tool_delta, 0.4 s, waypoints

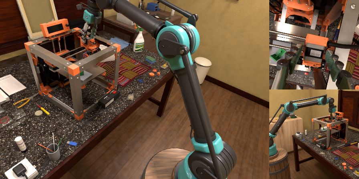R -213 419 941, -23 96 15, 54 0 84, 57. Camera 778, 8 63 77, 99 -12 0

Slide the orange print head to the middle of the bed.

R499500503501500500499
